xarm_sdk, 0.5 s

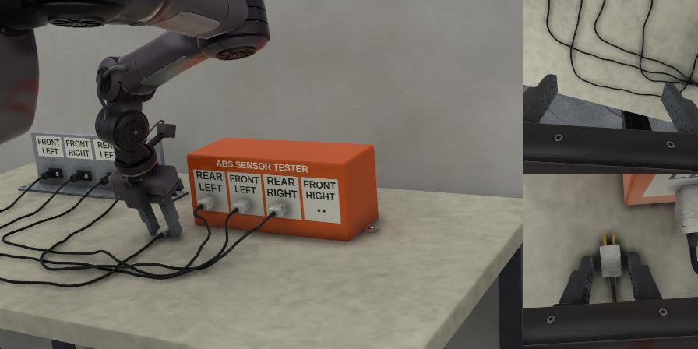R 555 -41 15, 34 -7 -94, -20 -98 0, 36. L 514 223 304, 0 0 -100, 0 -100 0, 110. Camera -714 -680 496, 91 32 -27, 31 -95 -10
right.set_servo_cartesian([554.8, -40.8, 15.5, 180.0, -20.1, -11.6])
right.set_gripper_position(277)
left.set_servo_cartesian([513.8, 223.3, 304.2, 179.9, 0.1, 0.0])
left.set_gripper_position(850)

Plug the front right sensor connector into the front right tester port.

right.set_servo_cartesian([554.9, -40.7, 16.2, 180.0, -20.2, -11.6])
right.set_gripper_position(0)
left.set_servo_cartesian([514.0, 223.2, 304.0, 180.0, 0.2, 0.0])
